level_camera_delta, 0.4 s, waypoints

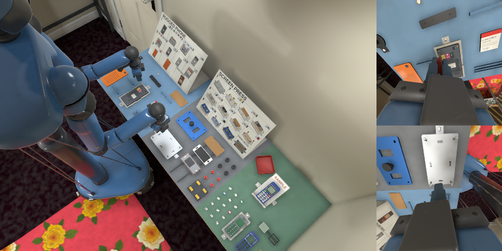R -140 1271 530, 0 100 -1, -68 -1 -73, 0. L -294 1308 886, 0 100 0, 19 0 -98, 14. Base. Camera 1407, 0 92 40, 100 0 0

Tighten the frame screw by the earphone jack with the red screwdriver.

R500500500500500500501 L500500502500395500487 B500499500
